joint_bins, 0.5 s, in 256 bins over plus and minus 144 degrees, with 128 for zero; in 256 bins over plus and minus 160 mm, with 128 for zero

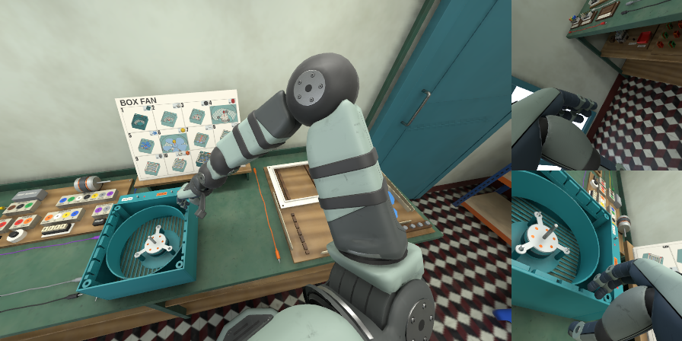R joints 139 8 28 113 6 3 -34, 494 -30 164, 2 -1 -100, 74 67 1, 39, tips 12 14 105, 20 66 106, 5 66 105, -9 34 55. L joints 153 33 -104 127 -58 8 -34, 141 588 169, 0 0 -100, -63 -78 0, 81, tips 13 10 103, 18 -89 104, 3 -89 105, -11 -90 102. Torso joints 720. Base. Head -31 46. Camera 122 -40 655, 60 -36 -72, -52 -86 0

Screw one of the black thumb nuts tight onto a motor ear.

133 139 117 137 129 135 129 102 128 130 128 128 125 128 128 125 128 128 128 129 128 128 128 128 128 128 128 255 128 128 128 128 128 128 128 128 128 128 128 128 128 128 128 128 128 128
